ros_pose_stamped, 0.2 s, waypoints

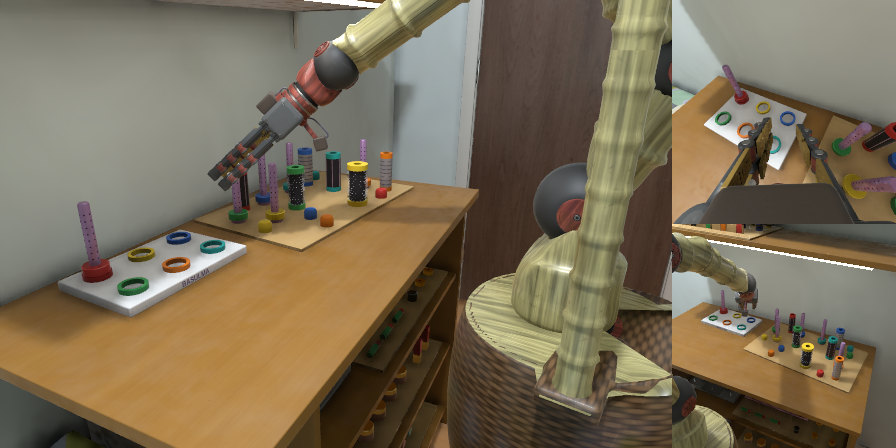R 598 202 158, 59 45 -67, 60 -80 -1, 38. Camera -102 790 390, 57 -74 -36, -80 -60 -1
pose: {position: {x: 0.5979, y: 0.2016, z: 0.1583}, orientation: {x: -0.868, y: -0.284, z: -0.385, w: 0.134}}
gripper: {position: 0.0383}

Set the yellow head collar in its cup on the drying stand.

pose: {position: {x: 0.6038, y: 0.1431, z: 0.1683}, orientation: {x: -0.880, y: -0.237, z: -0.397, w: 0.111}}
